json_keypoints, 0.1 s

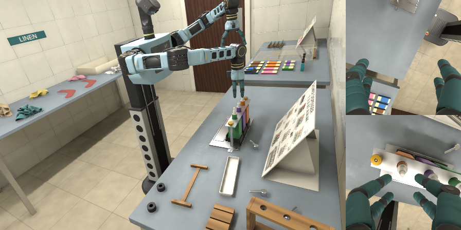R 537 17 204, 0 0 -100, 30 -95 0, 38, tips 18 -27 131, 19 27 131, -19 26 131, -19 -26 131. L 438 288 401, 0 0 -100, -93 -36 0, 112, tips 19 66 131, 19 -67 131, -19 -66 131, -19 66 131. Base. Camera 837 -1043 686, -51 73 -46, 86 49 -17
{"right": {"points": [536.8, 17.4, 324.4, 528.2, 44.6, 204.4, 545.6, -10.3, 204.5], "thumb": [18.2, -27.2, 131.4], "index": [18.6, 26.6, 131.0], "middle": [-18.6, 26.3, 131.1], "ring": [-18.6, -26.2, 131.1]}, "left": {"points": [438.2, 288.3, 521.0, 376.9, 264.9, 400.9, 499.9, 312.0, 401.2], "thumb": [18.6, 66.2, 131.1], "index": [18.6, -66.6, 130.6], "middle": [-18.6, -65.9, 130.7], "ring": [-18.6, 65.8, 131.0]}, "base": [0.0, 0.0, 0.000]}

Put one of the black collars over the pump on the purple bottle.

{"right": {"points": [524.3, -21.8, 346.9, 514.3, 8.9, 226.9, 534.0, -53.1, 227.0], "thumb": [18.2, -30.4, 131.3], "index": [18.6, 30.9, 130.9], "middle": [-18.6, 30.4, 131.0], "ring": [-18.6, -30.4, 131.0]}, "left": {"points": [438.0, 287.7, 521.2, 377.0, 264.6, 400.9, 499.7, 311.6, 401.4], "thumb": [18.6, 66.2, 130.7], "index": [18.6, -66.5, 130.6], "middle": [-18.6, -65.8, 130.8], "ring": [-18.6, 65.1, 131.3]}}
